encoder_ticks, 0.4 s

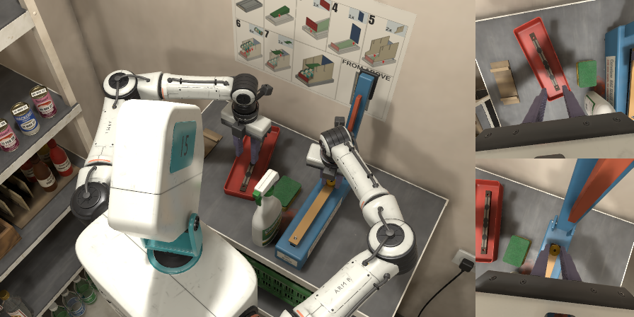R joints 101 13 -105 74 94 -70 41, 582 -23 106, 24 9 -97, 34 -94 0, 26. L joints 100 42 -95 95 98 -91 63, 484 202 130, 0 0 -100, 16 -99 0, 40. Torso joints 396. Camera -146 -395 1253, 43 43 -79, 67 -74 -4
3201,2194,854,2895,3123,1252,2520,26,3185,2521,966,3133,3162,1015,2760,40,396

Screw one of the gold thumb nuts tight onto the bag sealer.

3217,2108,820,2828,3116,1181,2950,41,3185,2520,965,3133,3161,1015,2760,40,397
